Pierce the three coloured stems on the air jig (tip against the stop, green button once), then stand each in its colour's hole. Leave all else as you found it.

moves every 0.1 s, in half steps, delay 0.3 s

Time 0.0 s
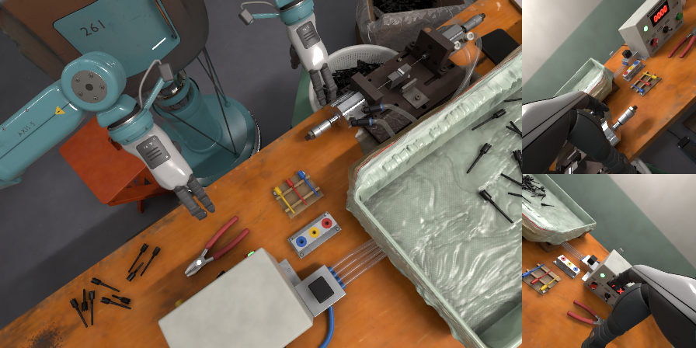C568 R448627297500600500552500414096t515488623i521606624m504606625e368590290 L503647358500600500448500586096t515512623i521394624m504394625e491635442

hold
Rt507504501i500503499m500501500
Rt537527501i501509496m500509499
Rt558557487i503525486m500522495
Rt550582467i505530479m500539482
Rt511588453i504528478m500535479
Rt486562463i503516484m500522484
Ri501505495
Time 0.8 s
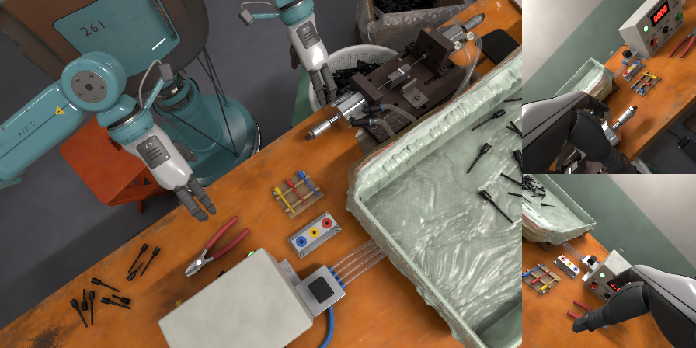C568 R448627297500600500552500414082t564524619i523621617m504622623e368590290 L502647358500600500448500586096t515512623i521394624m504394625e491635442

Rt487510496i499498502m501500500
Rt494494506i493476518m500478514
Rt491479512i491443526m500425517
Rt482465510i493422518m501400482
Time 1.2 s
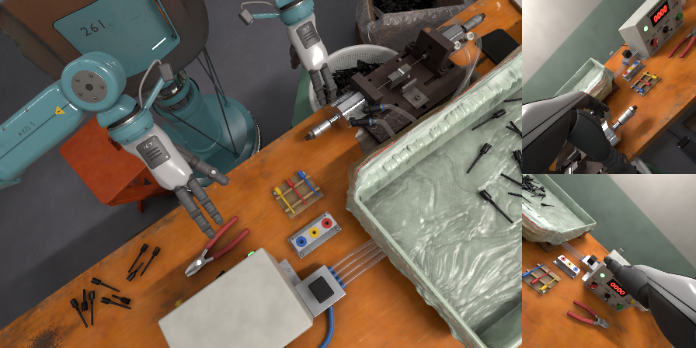C568 R448627297500600500552500414031t562600576i526639602m504652604e368590290 L502647358500600500448500586096t515512623i521394624m504394625e491635442

Rt471457500i497440505m502421455
Rt472463493m502466455
Rt482477494
Rt492491497i500496499
